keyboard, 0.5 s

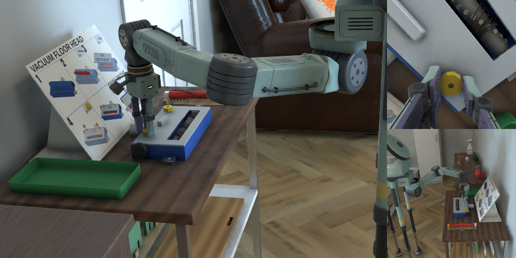R -171 626 1549, 0 100 0, 54 0 -84, 25. Base. Camera 696, -3 38 92, 100 8 0

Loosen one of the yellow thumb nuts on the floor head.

> d1 q60 x25
